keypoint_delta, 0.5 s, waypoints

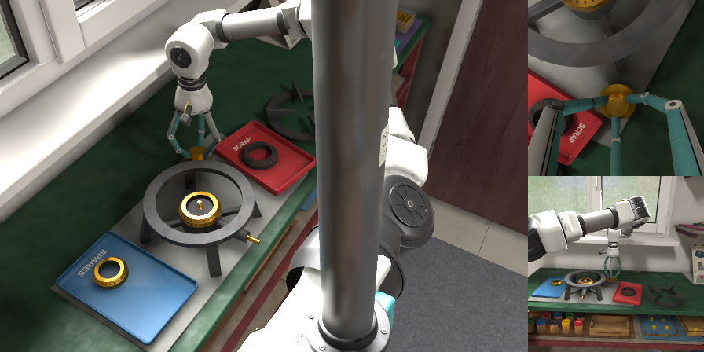R -138 907 931, 0 100 0, -81 0 59, 31, tips 0 -21 199, 21 12 199, -18 10 199. Base. Camera 966, 2 73 69, 100 -2 0

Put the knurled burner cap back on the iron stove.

R509425421492499514509499485t500516495i476486491m524488491 B500501500
